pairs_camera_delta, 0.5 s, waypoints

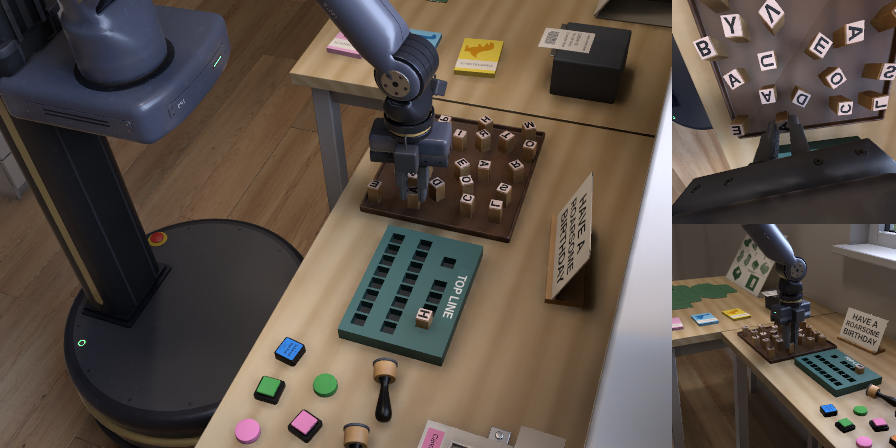R 117 -50 1186, 11 69 71, 97 10 -24, 17. Base. Camera 869, -10 -69 -72

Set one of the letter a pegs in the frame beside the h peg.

position x=-5 y=-17 z=-51 rotation rx=-1.9 ry=-12.8 rz=-13.3 grip=-17 | base forward=+0 left=+0 turn_left=+0.0
